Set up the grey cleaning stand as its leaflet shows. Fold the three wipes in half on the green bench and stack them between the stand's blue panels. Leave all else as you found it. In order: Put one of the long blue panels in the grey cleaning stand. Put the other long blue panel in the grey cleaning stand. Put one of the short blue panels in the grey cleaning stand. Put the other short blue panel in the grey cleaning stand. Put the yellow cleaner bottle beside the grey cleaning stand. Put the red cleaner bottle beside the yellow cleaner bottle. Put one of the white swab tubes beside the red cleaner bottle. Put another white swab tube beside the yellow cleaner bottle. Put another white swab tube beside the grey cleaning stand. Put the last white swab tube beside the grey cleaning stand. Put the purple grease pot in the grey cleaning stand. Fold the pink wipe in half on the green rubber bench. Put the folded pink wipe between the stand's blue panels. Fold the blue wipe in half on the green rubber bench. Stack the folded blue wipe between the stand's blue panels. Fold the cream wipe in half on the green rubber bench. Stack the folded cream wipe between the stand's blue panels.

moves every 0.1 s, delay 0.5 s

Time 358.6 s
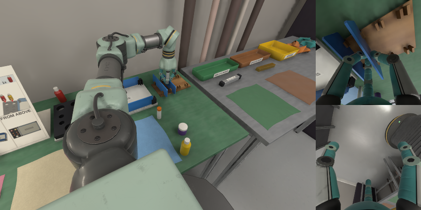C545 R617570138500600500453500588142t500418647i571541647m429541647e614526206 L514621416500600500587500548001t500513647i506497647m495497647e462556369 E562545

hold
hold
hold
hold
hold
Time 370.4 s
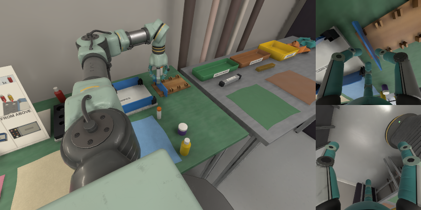C545 R617570138500600500453500588142t500418647i571541647m429541647e614526206 L503615411500600499587500548037t500527646i523487647m477487647e449554365 E562545

hold
L499498499
hold
hold
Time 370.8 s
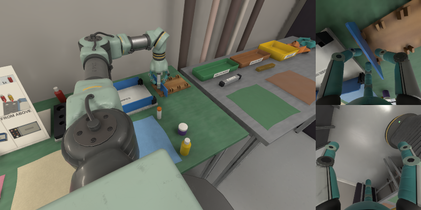C545 R617570138500600500453500589142t500418647i571541647m429541647e614526206 L503621411500600500587500549037t500527646i523487647m477487647e449555365 E562545

Lt500496500i496502500m504503500
hold
Lt500496500i495502500m505503500
Lt500496501i495503500m505503500
Lt500496501i496503500m505502500
Lt500495500i495503500m505503500
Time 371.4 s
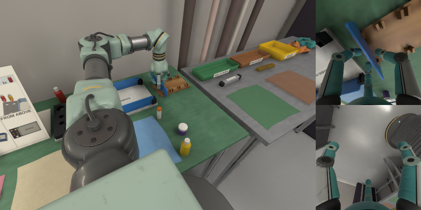C545 R617570139500600500453500588142t500418647i571541647m429541647e614526206 L503621411500600500587500549035t500526646i522487647m478487647e449555365 E562545

Lt500494500i495503500m505503500
Lt500494500i495503500m505503500
Lt500495500i495503500m505503500
Lt500494500i495503500m505503500
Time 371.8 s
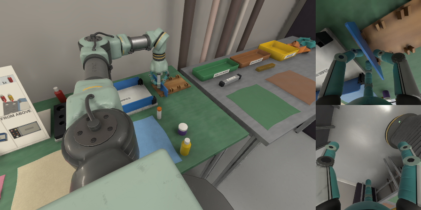C545 R617570139500600500453500588142t500418647i571541647m429541647e614526206 L503621411500600500587500549023t500520647i516491647m484491647e449555365 E562545

Lt500499500i495503500m505503500
Lt500500499i499501499m506504499
Lt500492496i492505495m508505495
Lt500479489i480512485m520512485
